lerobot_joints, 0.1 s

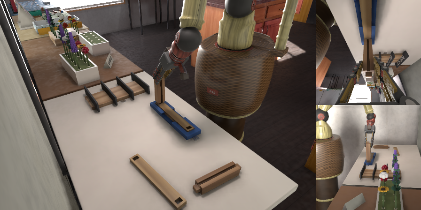R joints -5 30 6 126 128 -49 -21, 418 -133 171, -20 -62 -76, 95 -30 0, 36. Torso joints 306. Base. Camera 1081 458 628, -60 -57 -56, -66 75 -4
{"j1.pos": -4.8, "j2.pos": 30.1, "j3.pos": 6.1, "j4.pos": 126.4, "j5.pos": 127.7, "j6.pos": -49.2, "j7.pos": -21.4, "grip.pos": 27, "t1.pos": 305.6, "forward.pos": 0.0, "left.pos": 0.0, "turn_left.pos": 0.0}

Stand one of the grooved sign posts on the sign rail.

{"j1.pos": -4.3, "j2.pos": 30.9, "j3.pos": 6.8, "j4.pos": 126.3, "j5.pos": 126.8, "j6.pos": -47.9, "j7.pos": -20.6, "grip.pos": 0, "t1.pos": 305.2, "forward.pos": 0.0, "left.pos": 0.0, "turn_left.pos": 0.0}
